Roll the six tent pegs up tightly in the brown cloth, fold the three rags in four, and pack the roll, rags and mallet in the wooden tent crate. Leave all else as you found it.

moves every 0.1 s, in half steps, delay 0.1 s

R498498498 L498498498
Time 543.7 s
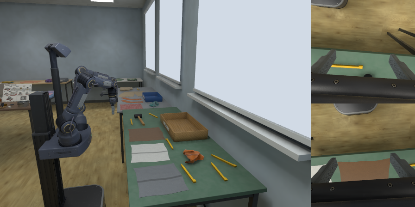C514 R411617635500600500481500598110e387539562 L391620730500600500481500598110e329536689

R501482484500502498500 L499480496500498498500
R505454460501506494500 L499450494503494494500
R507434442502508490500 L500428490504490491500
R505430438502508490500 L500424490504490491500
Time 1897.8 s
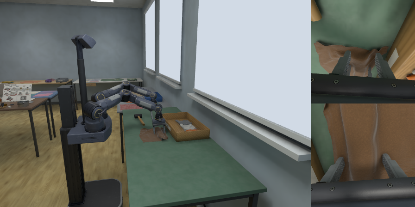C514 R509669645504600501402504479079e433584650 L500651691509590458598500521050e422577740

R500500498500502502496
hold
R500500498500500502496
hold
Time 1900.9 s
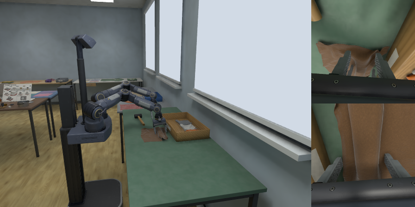C514 R512669646513599503403514480087e431583651 L500651691509590458598500521050e422577740

R498498498
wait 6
R498500498
hold
R498502498
hold
hold
R498502498500500500504
R496502497
R492502497500500498507
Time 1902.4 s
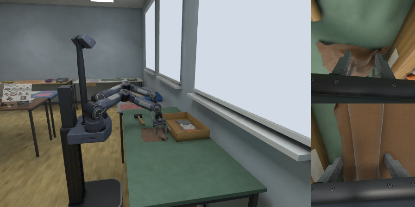C514 R512669646513599503403513480087e431583651 L500651691509590458598500521050e422577740

R491500496
R489502496500500500506
R489502496
R489502496500500498504
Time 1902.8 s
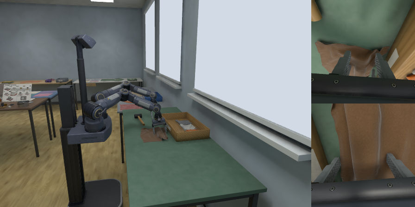C514 R511669645513599502403513480096e430583652 L500651691509590458598500521050e422577740

R489502496
R489502496
R491504496
hold
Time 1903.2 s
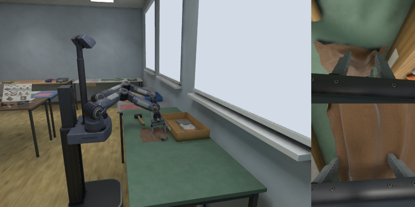C514 R509669645513599502403514480099e429582653 L500651691509590458598500521050e422577740

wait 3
R498502500
R498502500500500500504
R496502499
R492502497502500498507
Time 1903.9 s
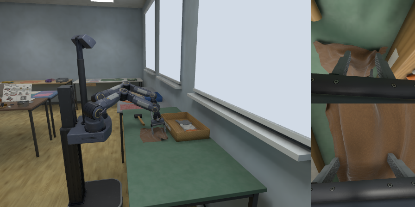C514 R509669645513599502403513480099e428582653 L500651691509590458598500521050e423577740

R491502496
R491502496500500498504
R491502496
R491504496
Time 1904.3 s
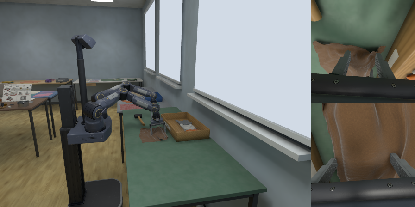C514 R507668644513599503403514480110e427581653 L500651691509590458598500521050e422577740

R492504497
hold
hold
R496504499500500500497
R498502500
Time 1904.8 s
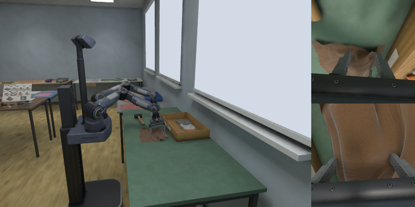C514 R506668644513599503403513480110e427580653 L500651691509590458598500521050e423577740

R500502498500500498493
R502502498
R502500498500500498496
R504502499
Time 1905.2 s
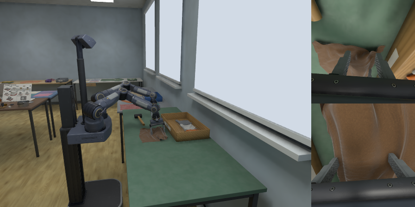C514 R507669644513599502403513480099e427581653 L500651691509590458598500521050e422577740

R504500499500500498496
R504500499
R504500499
hold
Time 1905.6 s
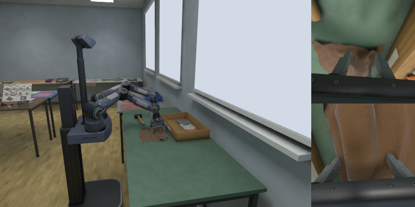C514 R508669645513599502403514480095e427581653 L500651691509590458598500521050e422577740

hold
hold
R500500498502500502500
R500500498501500504497
R502500498499498504500
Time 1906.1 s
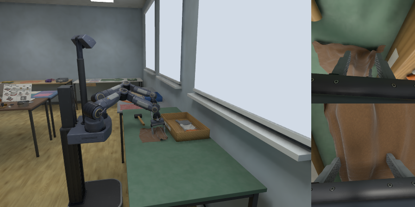C514 R508669644512599503403512480095e428581653 L500651691509590458598500521050e422577740

R502498498499498504500
R500500498499500504496
R500500498499500504496
R500502498499500506500
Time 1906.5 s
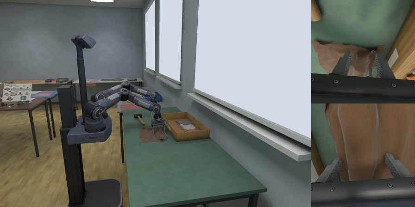C514 R509669645509600502403509479088e430582652 L500651691509590458598500521050e422577740

R500502498499500506496
R500502498499500504500
R500500498499500504496
R500500498
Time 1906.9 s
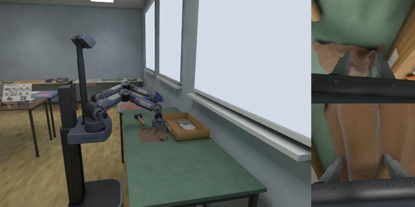C514 R509670645505600501402505479080e432583650 L500651691509590458598500521050e422577740

R500500498499500504496
R500500500
R500500498499500504496
R498500498499500504500
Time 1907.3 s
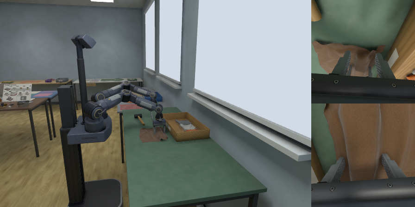C514 R509670645502600500402502479072e434584649 L500651691509590458598500521050e422577740

R500500498499500504496
hold
R498498498502500500496
hold
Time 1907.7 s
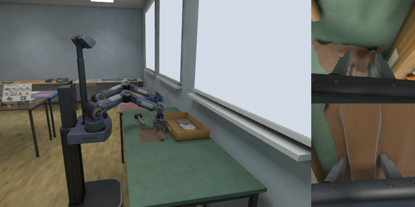C514 R510670645500600500402500479064e436585648 L500651691509590458598500521050e422577740

R498498498500500500496
hold
R498500498500500500497
hold
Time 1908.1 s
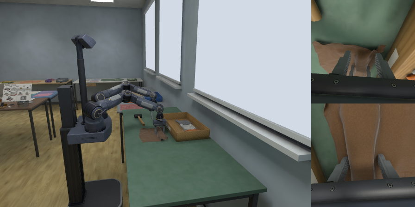C514 R510670645500600500402500479057e436585648 L500651691509590458598500521050e422577740

hold
hold
R504496499501500492516
R510492502503500484530
R512490502503500482500
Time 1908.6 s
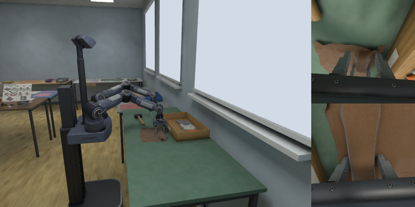C514 R510670645503600501402504479057e435584649 L500651691509590458598500521050e422577740

R512490502505500485500
R508494499502500488500
hold
hold
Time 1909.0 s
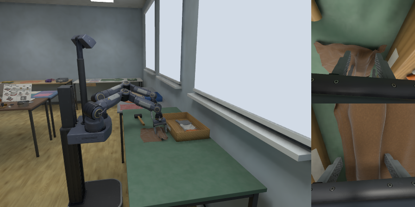C514 R513669646513599503403514480087e432583651 L500651691509590458598500521050e422577740

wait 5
R498500498
hold
R498502498
hold
R498504498
R498502498500500500504
R494502497
R492502497502500500507
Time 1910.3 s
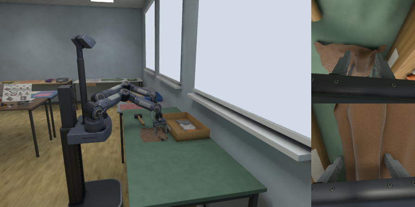C514 R513669646513599502403513479087e432583651 L500651691509590458598500521050e422577740

R489502496
R489502496500500498504
R489502496
R489502496500500498503
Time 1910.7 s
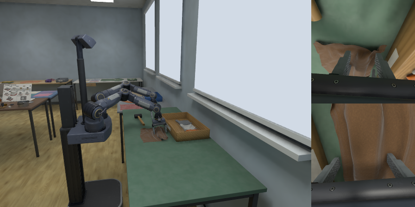C514 R511669645513599503403513480097e431582651 L500651691509590458598500521050e422577740

R489502496
R491504496500500500504
R491502496
R489502496500500498504
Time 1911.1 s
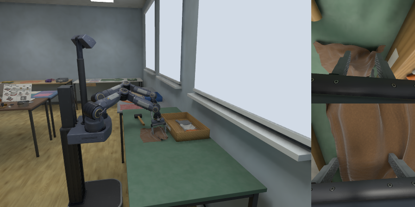C514 R509669645512599503403513480103e429581652 L500651691509590458598500521050e422577740

R489502496
R489502496500500498503
R489502496
R491502496
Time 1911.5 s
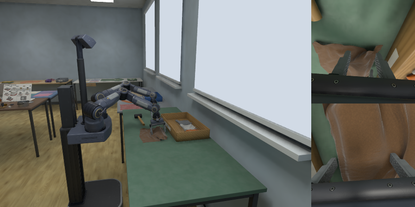C514 R507668644513599502403513480110e428580653 L500651691509590458598500521050e422577740

hold
R496502499
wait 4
R498490498
R498482498502500500497
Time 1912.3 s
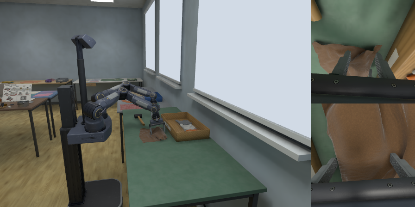C514 R506668644513599502403513479110e427580653 L500651691509590458598500521050e422577740

R504478501
R510480502500502502493
R514482501499502504500
R514484501499500506483
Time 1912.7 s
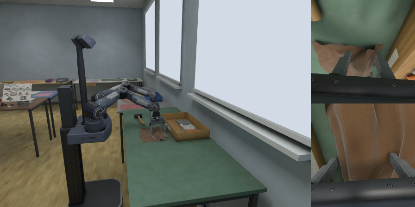C514 R507665645512599503403512480103e428578652 L500651691509590458598500521050e422577740

R518492501
R520498504499500504500
hold
R502500498
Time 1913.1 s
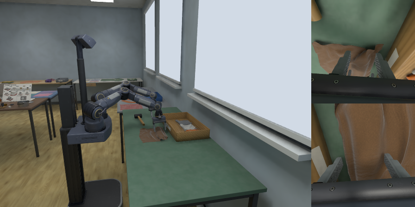C514 R511663645508600502402508480086e432580650 L500651691509590458598500521050e422577740

hold
hold
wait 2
R498500498500500498496
R496502497501500496500
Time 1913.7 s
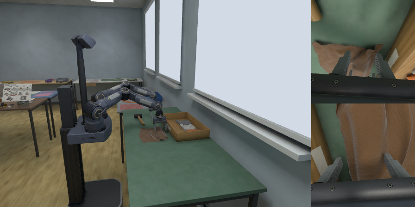C514 R512663645508600502402508480086e433580649 L500651691509590458598500521050e422577740

R496504497501498494500
R497504495501498494500
R496506497501500496496
R494508497
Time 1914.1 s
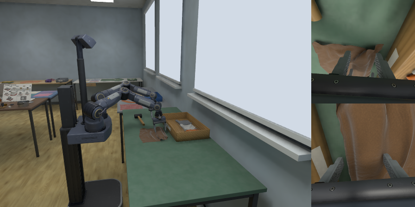C514 R512664645512599502403512479078e431580651 L500651691509590458598500521050e422577740

R494508497500500500496
R496508497
R496508497500500500496
R496508497500500502500
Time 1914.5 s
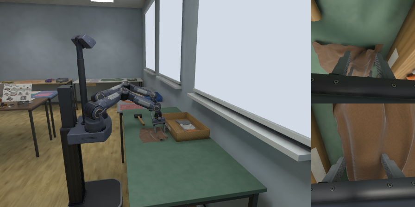C514 R511667645512599502403512480070e431580651 L500651691509590458598500521050e422577740

R496508497501500504500
R496508497501500506500
R496506497499500506496
R496504497499500508500
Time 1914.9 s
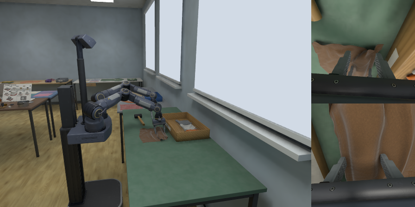C514 R510669645508600502402509480066e432582650 L500651691509590458598500521050e422577740

R496502497499500508496
R496502497499500508500
R496502497499500506497
hold
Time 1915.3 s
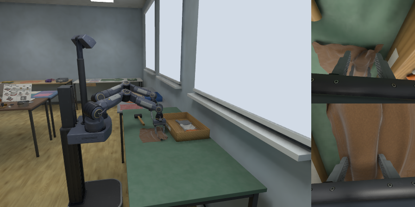C514 R510669645503600501402503480059e434583649 L500651691509590458598500521050e422577740

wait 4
R498498498500500500503
hold
R498498498500500500497
R498500498
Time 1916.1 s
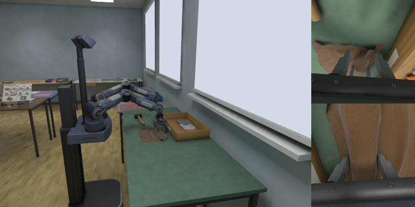C514 R510669645502600501402502479062e435583649 L500651691509590458598500521050e422577740

R498500500500500502496
R496502499
R496502497500500502496
R496502497500500502496
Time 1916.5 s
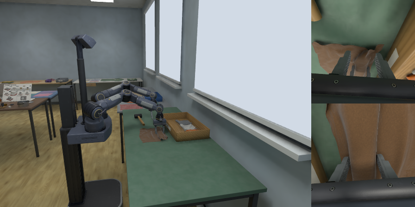C514 R510670645501600500402501479056e435584648 L500651691509590458598500521050e422577740

hold
hold
hold
hold
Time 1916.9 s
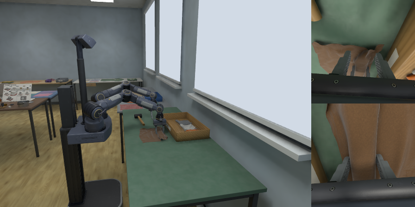C514 R510670645501600500402501479052e436584648 L500651691509590458598500521050e422577740

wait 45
R496502497500500502496
hold
R498502498500500500500
hold
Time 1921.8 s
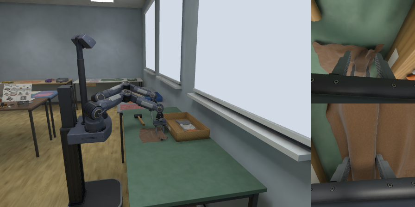C514 R510670645500600500402500479052e436584648 L500651691509590458598500521050e422577740

hold
R496502497500500500496
hold
R496502499500500502496
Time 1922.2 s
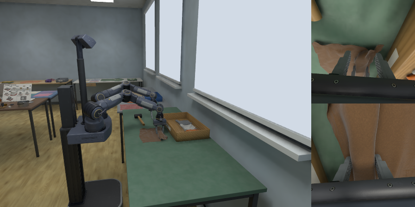C514 R510669645501600500402501479046e435584648 L500651691509590458598500521050e422577740

hold
R498502498500500500496
hold
hold
